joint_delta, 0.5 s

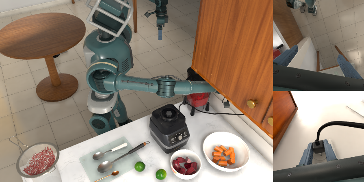R joints 99 18 -123 52 17 -63 19, 785 -310 310, 82 -57 0, 0 -1 -100, 29. L joints -9 121 35 125 128 -90 47, 309 279 325, 0 0 -100, 0 100 0, 110. Torso joints 489. Base. Camera 318 -1202 1165, -9 74 -67, 100 9 -3

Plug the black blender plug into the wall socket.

R495490502481501511495486 L499500499499499500499500 B500500500
